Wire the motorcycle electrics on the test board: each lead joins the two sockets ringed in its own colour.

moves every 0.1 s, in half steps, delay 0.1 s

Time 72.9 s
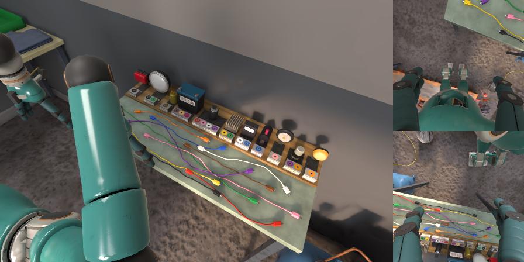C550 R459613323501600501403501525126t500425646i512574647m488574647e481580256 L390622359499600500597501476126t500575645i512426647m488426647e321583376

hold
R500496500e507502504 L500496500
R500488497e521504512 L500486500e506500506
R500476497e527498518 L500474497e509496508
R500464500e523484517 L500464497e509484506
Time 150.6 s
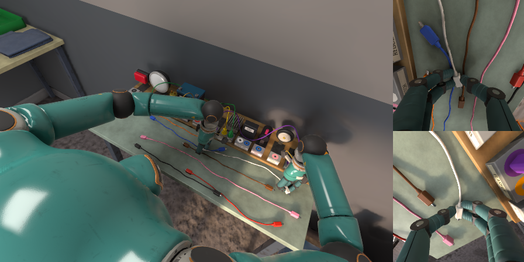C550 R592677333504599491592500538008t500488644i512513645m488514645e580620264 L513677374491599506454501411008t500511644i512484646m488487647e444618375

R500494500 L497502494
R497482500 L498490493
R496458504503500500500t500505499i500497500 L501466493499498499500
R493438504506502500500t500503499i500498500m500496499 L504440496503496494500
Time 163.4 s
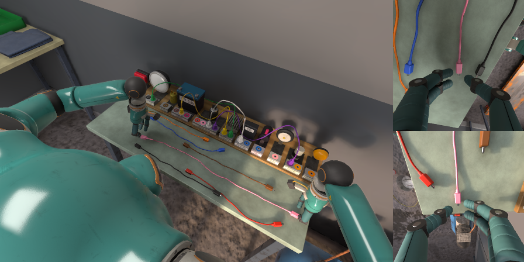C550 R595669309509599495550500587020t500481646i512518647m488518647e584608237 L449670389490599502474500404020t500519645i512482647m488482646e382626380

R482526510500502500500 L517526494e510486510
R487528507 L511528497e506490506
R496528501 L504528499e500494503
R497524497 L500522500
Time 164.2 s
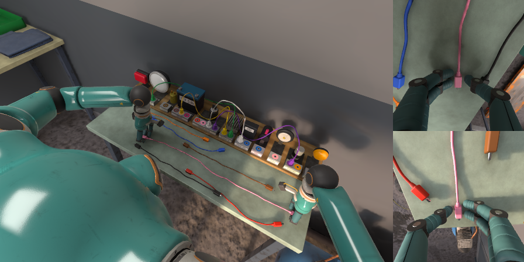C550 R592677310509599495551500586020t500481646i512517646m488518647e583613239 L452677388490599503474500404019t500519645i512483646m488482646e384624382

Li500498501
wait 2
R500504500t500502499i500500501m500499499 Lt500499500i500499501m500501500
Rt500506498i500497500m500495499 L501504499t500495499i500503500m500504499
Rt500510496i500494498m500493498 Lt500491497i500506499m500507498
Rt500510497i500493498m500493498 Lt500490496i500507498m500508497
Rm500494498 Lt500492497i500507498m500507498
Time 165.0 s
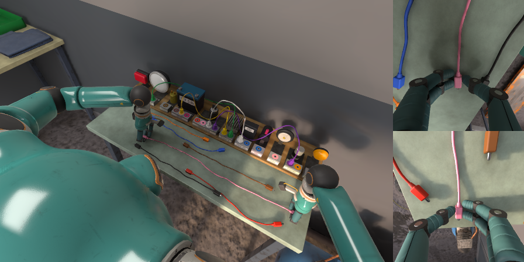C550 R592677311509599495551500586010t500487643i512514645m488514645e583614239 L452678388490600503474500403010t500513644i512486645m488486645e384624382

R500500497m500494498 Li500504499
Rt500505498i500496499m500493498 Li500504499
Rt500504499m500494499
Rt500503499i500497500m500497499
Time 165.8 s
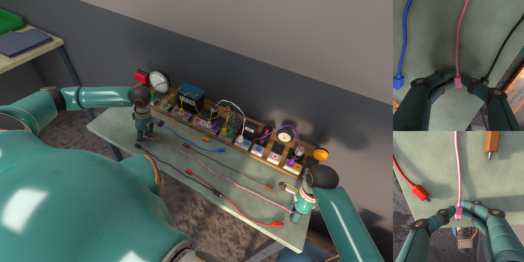C550 R592677310509599495551500586009t500487644i512512646m488513646e583613239 L452678387490599502474500404008t500512643i512487645m488486645e384624382

R494464503501502499500 L504464499501500499500t500497499i500502500m500504499e500460517
R493448504504506499500 L507448496503498497500e499450521
R492434506510514498500 L508434494503492491500i500503499e495446520
R490428507516522498500 L513428493504488487500
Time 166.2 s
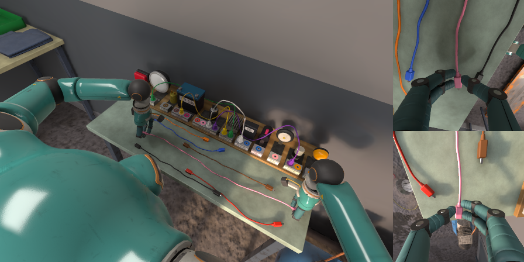C550 R591668311510599497554498584009t500487644i512513646m488514646e584610238 L453669387492600504475502403008t500512644i512487645m488486646e384617385

R495420511518526498500 L517422500507488484500
R500424517518528498500 L521424507507486484500
R509424528518530498500e504484504 L529422519505486483500
R517424537520530500500e504490515 L534424531505486483500
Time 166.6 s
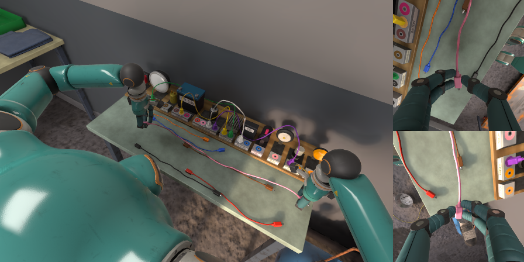C550 R591649315512599510571484569009t500487644i512512646m488514646e585602235 L458650388505599509487510401008t500512644i512488645m488486646e383607388

R523424542520530503500t500505499i500496499m500495499 L537424539505484483500
R525424544520530503500 L539424540504484482500
R525424544520530503500 L539424540504486482500
R525424544523530503500t500506497i500495498m500494498 L539424540504486482500
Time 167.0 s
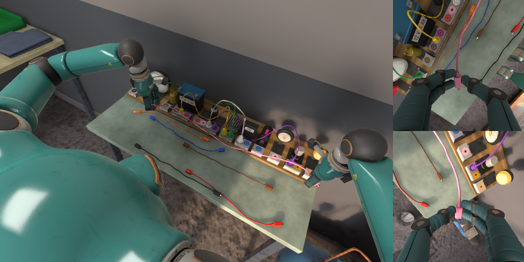C550 R595635323514597520583477551008t500487645i512512646m488513646e586600239 L466635396515598513498514401008t500512644i512488645m488486646e386602390

R525426544521528504500 L539428540504486482500
R525430544520528505500 L540432542504486482500
R525442544521528507500e503498537 L540444542504486482500
R525456544523528505500 L539460543503486480500
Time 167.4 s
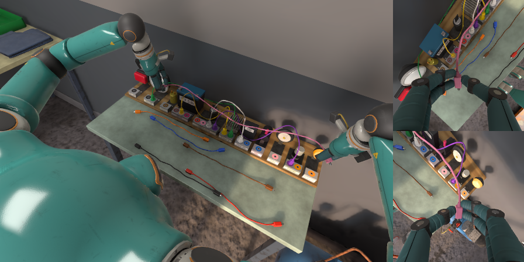C550 R601619333516593532593474527008t500488644i512512646m488513646e587597246 L475620405527595518511516402008t500512644i512488645m488486646e391596392

R525474544521528507500 L537480542503486480500
R526486542523528508500 L537490542503486480500
R526500542524526510500 L539500540503488480500
R522502541524526510500 L540502536503488480500
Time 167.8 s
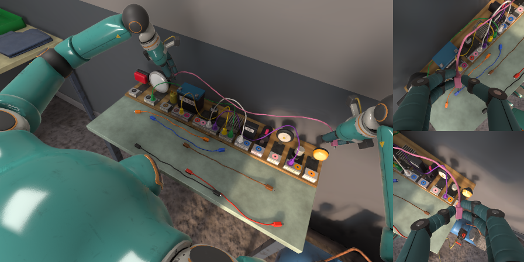C550 R607614344519587545598479500008t500488644i512512646m488513646e587600253 L484615416539589524524515404008t500512644i512488645m488486646e396596393

R506504540523526511500 L543504522503488480500
R491508538521524510500 L548506505501488479500
R468520536518516507500e492538509 L556520485501490482500
R450534535517510503500e489548506 L563534469504494484500
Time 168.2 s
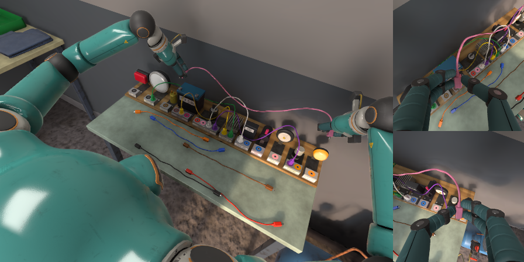C550 R606615352521581554597486482008t500488644i512512646m488513646e587603255 L494616418548583528533512407008t500512644i512488645m488486646e398599392

R441550535520504500500e484558496 L566552461505498483500
R438564535523500497500 L563564461510500479500e518568481
R442572533527498493500 L556570465512502473500e504582473
R449576526532498492500 L548574468514502469500
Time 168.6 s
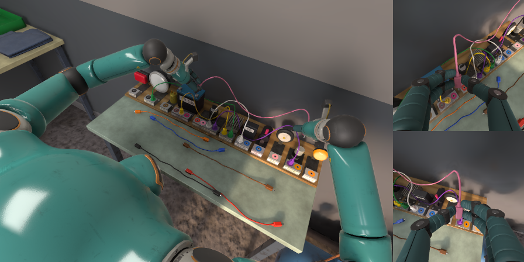C550 R594626360523572566597489478008t500488644i512512646m488513646e583615255 L508628411559574533536512408008t500512644i512488645m488486646e404610390

R462578516535498492500 L532576476515500464500
R475576506535498492500 L517574483515500464500t500495498i500504499m500506498
R486576497534498491500 L503576489516502466500t500496499i500503499m500505499
R496574493535498490500 L497574492516502466500m500504499e458596426
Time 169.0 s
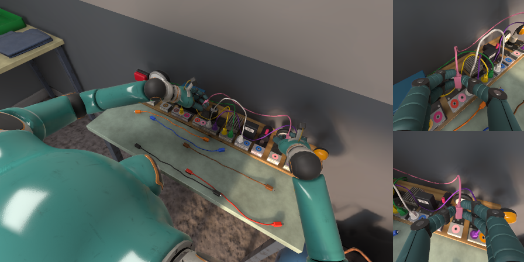C550 R586644363526549583597489476008t500488644i512512646m488513646e571637243 L514646406577550540539513409008t500513644i512488645m488487646e397634378

R497574492537498491500e420578453 L496572490516502466500t500495498i500503499m500505498e481630379
R496566490535498492500e409580467 L496564493515500467500t500493498i500504499m500506498e502634349
R497550492534500491500e415566481 L493554499515498467500t500492497i500505498m500507497e505596368
R500534494534500491500e433546488 L493536502515498467500t500494498i500504499m500506498e502554412
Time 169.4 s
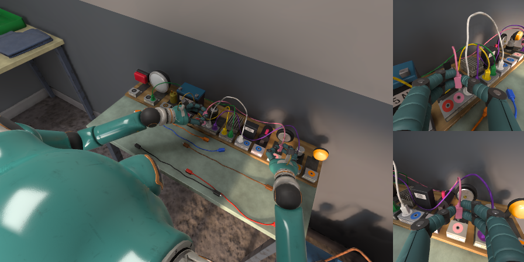C550 R586656362527527593596490475008t500488644i512512646m488513646e557650236 L514658404586528543541513410007t500512644i512488645m488487646e395654358

R500520497525500494500 L494520500512500476500t500495498e499526449
R500510497514500497500 L499508499507500484500i500503499m500505498e501514473
R500500500507500498500 L501500499e503504489
hold
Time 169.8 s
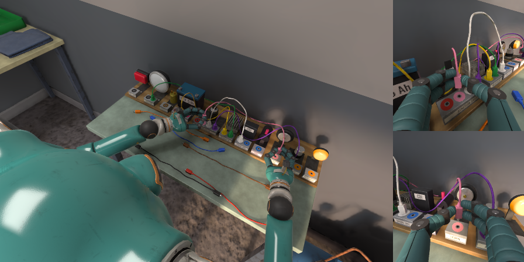C550 R585659361527511596596490474008t500488644i512512646m488513646e548656234 L513661404589511544543513411007t500512644i512488646m488487646e395661345

L500498500
hold
hold
hold
R500504500503500497500 L500502500503500497500
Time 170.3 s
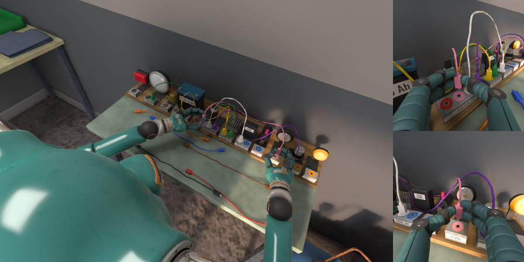C550 R585659361527511596596490474008t500488644i512512646m488513646e548656234 L513661404589511544543513411007t500512644i512488646m488487646e396662344

R500510500504500496500 L499504501506500494500
R499518499504500496500 L497508500506500491500
R499518499e486510503 L497510500507500490500
R500520500e487510504 L499512499506500491500
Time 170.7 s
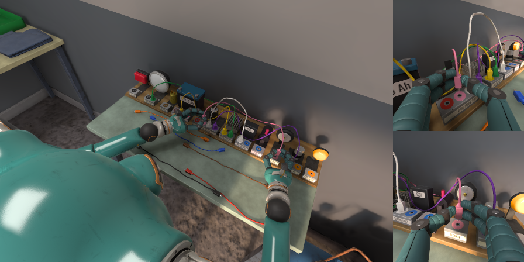C550 R585662361527507596596488474008t500488644i512512646m488513646e547657234 L513662404589505545543514411007t500512644i512488646m488487646e395662344

R500520500e493504504 L499512499504500493500
R500516500e497502503 L499516499
R500514500e499502501 L500520500
R500512500499502499500t500507498m500493498e499502501 L500522500
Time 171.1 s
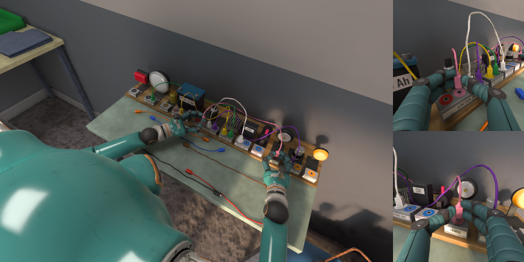C550 R585665361527506596596488474008t500488644i512512646m488513646e545658235 L513666404590500545544515411007t500512644i512488646m488487646e395663342

Rt500508497i500494498m500492497e499500501 L501512501
R500510500499500501500t500509497i500493498
Lt500493498i500505499m500507498
Lt500492497i500506498m500508497
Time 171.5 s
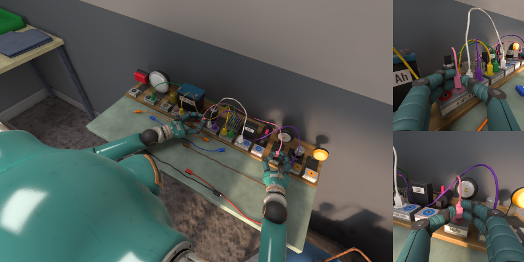C550 R585665361528506596596488473007t500488644i512512646m488513646e545658235 L513666404590499545544515411008t500512644i512488646m488486646e396662342

Rm500491497
R503512500t500511495i500491496m500489496 L500510503t500490496i500509497m500511497
R501522501496500501500t500518491i500485494m500483493 L500522503499500504500t500483491i500514494m500516493
R500534500493500502500t500521489i500482492m500481492 L500534500497500506500t500480489i500517493m500519492
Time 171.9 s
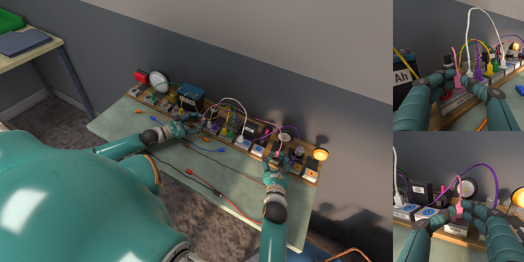C550 R585665361528506596596488473007t500488644i512512646m488513646e545658235 L513667404590499544544515411006t500511644i512488646m488487646e396662342

R500536500t500521489 L500536500496500507500t500480489
R501534499492500503500 L501530501496500507500
R501528501487500504500e490508504 L500528503493500513500
R501528501485500507500 L500528503492500514500
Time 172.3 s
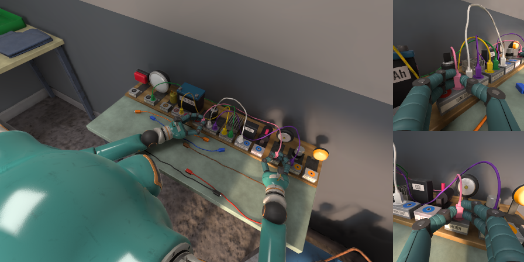C550 R585667362528507596596487474006t500490644i512512646m488513647e545658235 L513668404590500544544515411005t500510643i512488646m488487646e396662343

R501528499497500503500 L499530501497500503500
R501530496510500498500 L497532500504498493500
R501530496503500500500 L499530501500498500500
R501528499490500504500 L497530503493500510500
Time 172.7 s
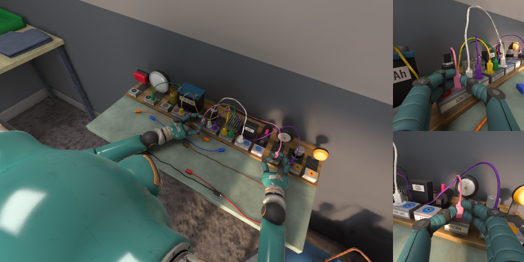C550 R585667362527503596595487473006t500490644i512512646m488513647e545658235 L513668404589497545545515412005t500510643i512488646m488487646e396662342

R503504503499500501500 L503502503500500500500
R503504503503500500500
L503504503
hold
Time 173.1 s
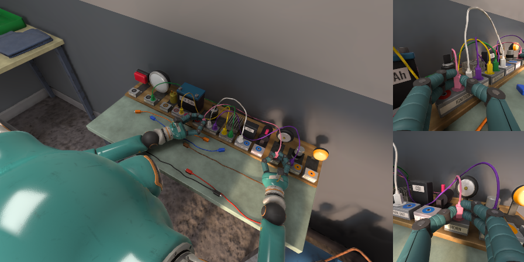C550 R585667362527503596595487473006t500489644i512512646m488513647e545658235 L513668404589497545545516412005t500510643i512489646m488486646e397663342

hold
L501502504500500500500
hold
R503510503494500503500 L501508504497500506500
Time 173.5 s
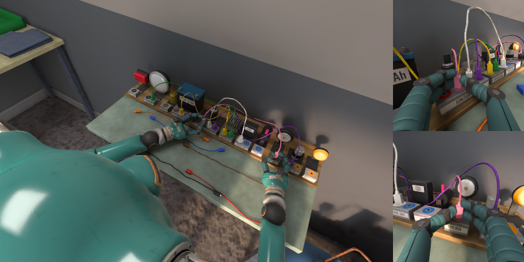C550 R585667362527503596595487473006t500489644i512511646m488513647e545658235 L513668404589497545545516412005t500510643i512489646m488487646e397663342

R501516504490500502500 L504514504495500511500
R501520501489500503500 L504518504493500513500
R503524503490500504500 L503524503494500509500
R501526504494500503500 L503526503497500503500
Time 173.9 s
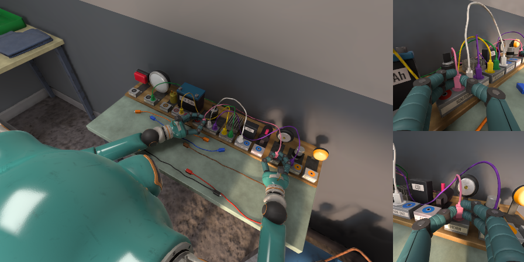C550 R585667362528507596596487474006t500489644i512512646m488513647e544658236 L513668404589503545544516411005t500510643i512489646m488487646e396662343

R501526501 L503528503500500497500
R501526501497500503500
hold
L503526503496500507500
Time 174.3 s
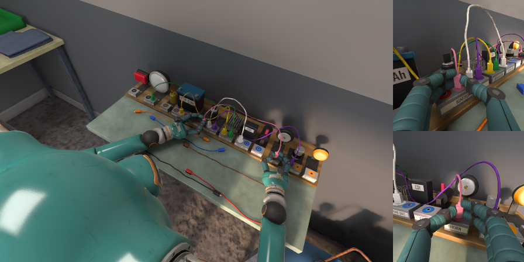C550 R585667362528506596595487473006t500489644i512512646m488513647e544658236 L513668404590499545544516412005t500510643i512489646m488487646e397662343

hold
hold
L500522503497500503500
L497520503499500501500
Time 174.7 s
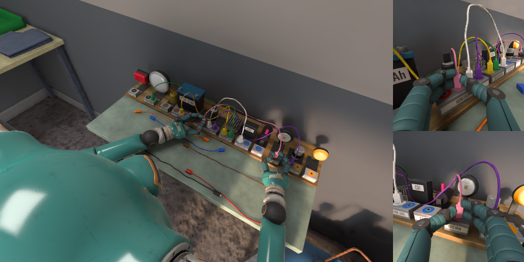C550 R585667362528506596595487473006t500489644i512512646m488513647e544659236 L513668404590499544544516412005t500510643i512489646m488487647e396662343

L497522503499500501500
L499524501499498501500
L499528501
L500530503497500506500
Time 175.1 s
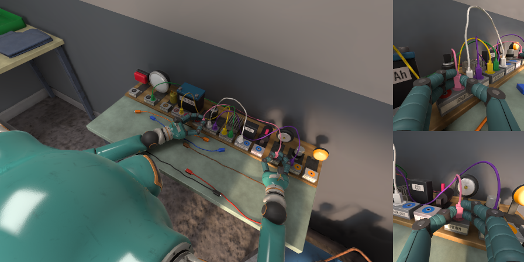C550 R585667362528506596595487473006t500489644i512512646m488513647e544659236 L513668404589497545545516412005t500510643i512489646m488487647e396663342

hold
hold
L500530503
hold
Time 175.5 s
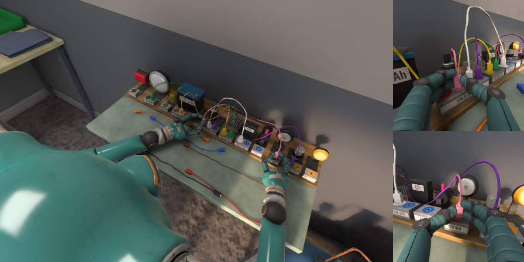C550 R585667362528506596595487473006t500489644i512512646m488513647e544658236 L513668404589497545544516412005t500510643i512489646m488487647e397662343

hold
R501518504 L499520504
R501512504t500519490i500484493m500482492 L501510504t500483491i500515493m500518492
R501508501t500514493i500488495m500487494 L501504504t500488494i500511495m500513494
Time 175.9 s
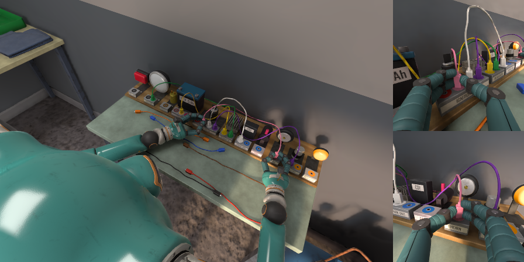C550 R585667362528506596595487473006t500489644i512512646m488513647e544659236 L513668404589498545544516412005t500510643i512489646m488487647e396663342

R501508501t500503499i500497499m500496498 L501502504t500498499i500502499m500504498
R500506497t500495501i500504501m500502500 L497502503t500506502i500496501m500498500
R497504492t500494501i500504501m500503500 L490500499t500506502i500495501m500497500
R491500472t500494501i500504500 L474496489t500506502i500495501
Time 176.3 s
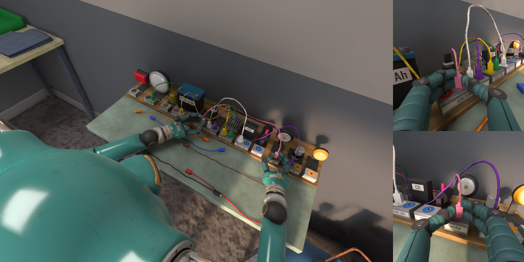C550 R585667361528508596596487473012t500485645i512514647m488515647e544659235 L512667404589500545544516412012t500515645i512486646m488485646e395663342

R484492454497498500500t500497501i500503500 L459492477
R475486448494496500500t500499500i500501500 L449488467499498507500t500501500i500499500e457510455
R467482454489492503500t500498500i500502500m500502500 L449484464500498514500t500501500i500498500m500498500e464514440
R457482467480486503500 L454480461502502524500e478514434
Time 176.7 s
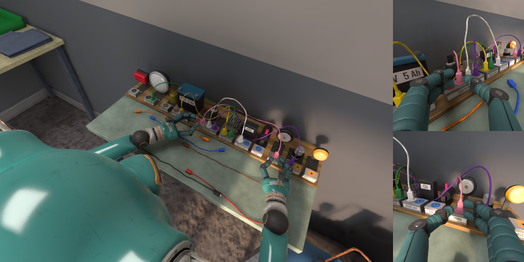C550 R581664352526511596596487476017t500482646i512516647m488516647e542658227 L504664399589503545544517412017t500518646i512484647m488484647e388664337

R446480478472482500500t500499500 L454478464502502533500
R439480485466484495500 L454478467502502535500
R436484494465486491500 L452482472502502538500
R438486504464486488500 L456484482502504538500
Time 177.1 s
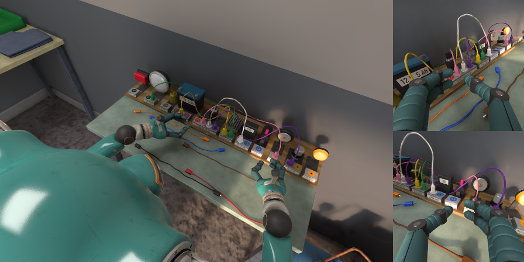C550 R569659347516531594598481490020t500481646i512518647m488518647e544654220 L493659391587523544538529412019t500519646i512482647m488482647e384666326

R442492514464486485500 L463490492502504538500
R449498521464488482500 L472496500501506537500
R452500526464490482500 L475498509501508537500
R454502530466490484500 L478500512501508537500
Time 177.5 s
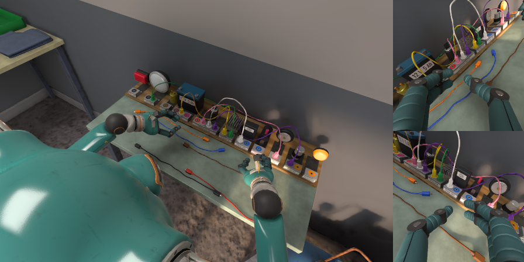C550 R557657350513552584595468505020t500481646i512518647m488518647e550653229 L485657390579545542525539411019t500519646i512482647m488482647e381663332

R454502530467488482500 L478500512501508537500e494464581
R454502530467486482500 L476500510498510537500e497460581
R454502530466486484500 L475500512498512537500
R454500530464486485500 L478498512498512537500
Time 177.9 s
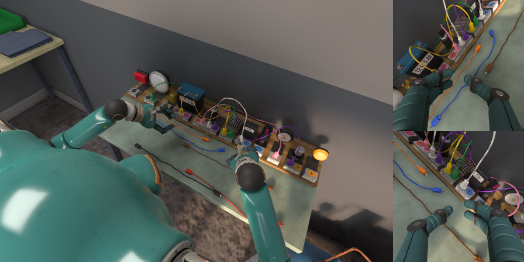C550 R547657356515569571589459521020t500481646i512518647m488518647e557652248 L480656392566565537507544410019t500519646i512482647m488482647e379656349

R454500530464486485500e520466609 L478500512498512537500
R454500530466484486500e526448606 L478500512496512535500
R452500529466484489500e528434603 L476500510496514535500
R455500529465484491500e521426602 L478498512495514534500
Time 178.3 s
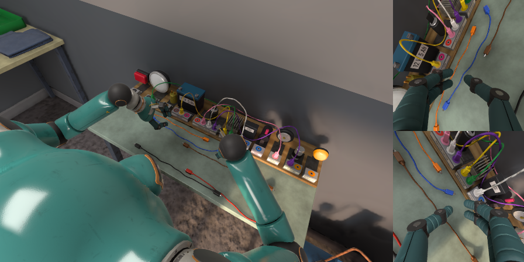C550 R536657363517584551579457544020t500481646i512518647m488518647e564640277 L473656395547583530485541410019t500519646i512482647m488482647e383645366

R455500529466482492500e510426596 L478500512495514534500e516452549
R455498532466480495500e500426592 L478500512495516534500e512444551
R455502532466480498500e491428586 L478500512492516534500e506432554
R458508537466480500500e483430581 L478500512491516533500e505424552
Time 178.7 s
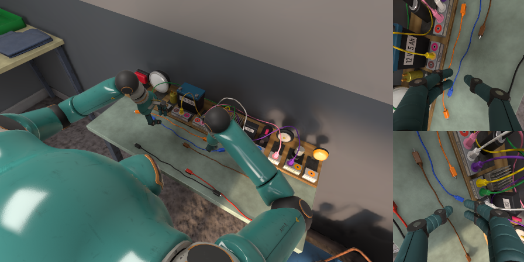C550 R528657369517593533570465562020t500481646i512518647m488518647e565628293 L469656397530593523468532411019t500519646i512482647m488482647e385637374

R465516544467480502500e467446574 L478498512491516533500e506422548
R474528553469480503500 L478500512491516533500e510424541
R480538558470478505500 L479500510489516531500e515428537
R491542555470478505500 L480500512488516530500e520438528
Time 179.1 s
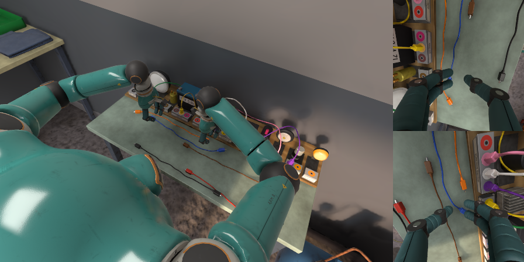C550 R520662378513599511560483579020t500481646i512518647m488518647e557616309 L463656399508599514451516414019t500519646i512482647m488482647e387620384

R499540547473480505500 L482500510488516527500e523452522
R506526531482486504500 L489498506493512518500e517464514
R507518515492494503500 L493502502496506510500e509480508
R506506506499498501500
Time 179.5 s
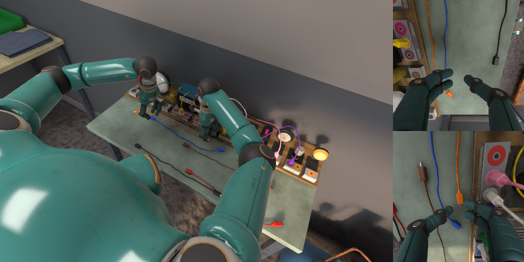C550 R520669386509599494549500587020t500481646i512518647m488518647e544612320 L459656401492599507442501419019t500519646i512482647m488482647e391609389

L500502500499500501500
R501502501
hold
Rm500501500
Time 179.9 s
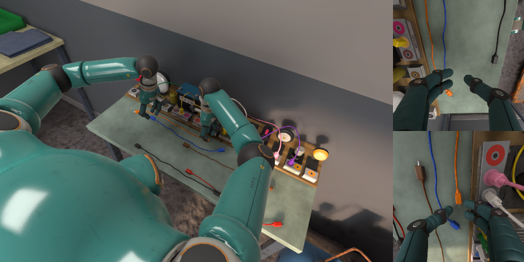C550 R520669387509599494549501587020t500481646i512518647m488517646e544612321 L459656401491599506441500419019t500519646i512482647m488482647e391608390

R500502500
Rm500502500
hold
R500502500500500500500t500501500m500501500
R494508500513496498500t500505498i500497499m500498499
R486514500525492497500t500510496i500493497m500494498
R482516496531488500500t500514494i500489496m500490497
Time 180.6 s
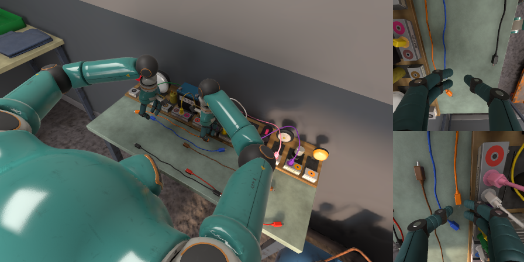C550 R519670387510599502547494588015t500484645i512517646m488516646e547615318 L459656401491599506441500419019t500519646i512482647m488482647e391608390

R482516496531490500500i500491497m500491497
R490518499520494500500t500506498m500494498
R499520501t500489505i500507503m500507503
R503520506
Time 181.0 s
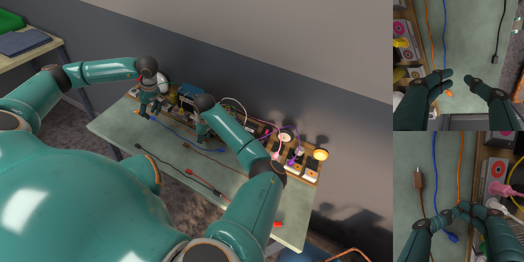C550 R517673387510598520542478588000t500495640i512507643m488507643e552619313 L459656401491599506441500419019t500519646i512482647m488482647e391608390

R503520506i500507503
R501520501m500508504
Rt500501500m500502501
Rt500505499i500497499m500498500
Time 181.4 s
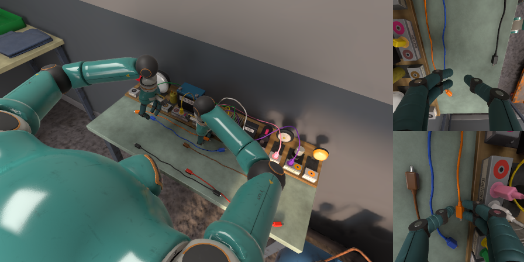C550 R517676388510597520542477588014t500484645i512515646m488515646e551620313 L459656401491599506441500419019t500519646i512482647m488482647e391608390

hold
hold
Rm500498500
Rt500502499
R497508492
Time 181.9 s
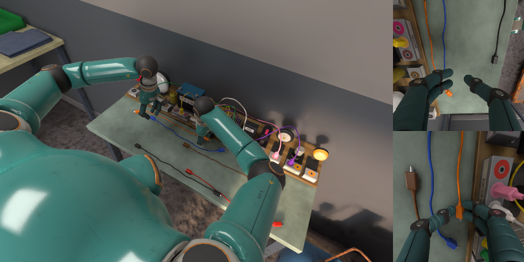C550 R517676388510597521542477588011t500487645i512514646m488514645e551620312 L459656401491599506441500419019t500519646i512482647m488482647e391608390

R490508479
R490508476490500502500t500501500i500499500m500498500
R494506486476502502500t500499501i500499500m500498500
R497504500467502502500t500498501i500501500m500500499
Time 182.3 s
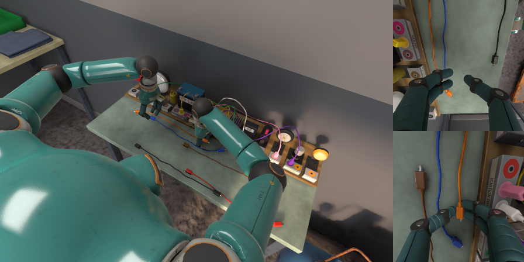C550 R516677385510598517542481589010t500489644i512515646m488516646e552620312 L459656401491599506441500419019t500519646i512482647m488482647e391608390

R499502507465502502500t500495501i500502500m500501499
R499502504473500502500
R500504500487500499500
R500506497t500499500m500499500
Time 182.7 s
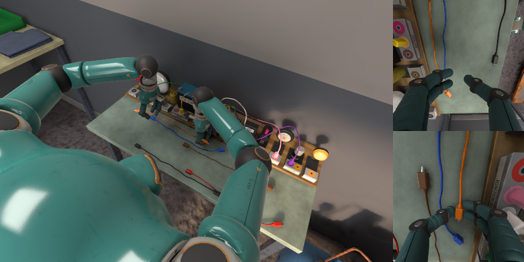C550 R515677385509599495543500590015t500484645i512516646m488517645e543616320 L459656401491599506441500419019t500519646i512482647m488482647e391608390

Ri500502500
hold
hold
Ri500501501
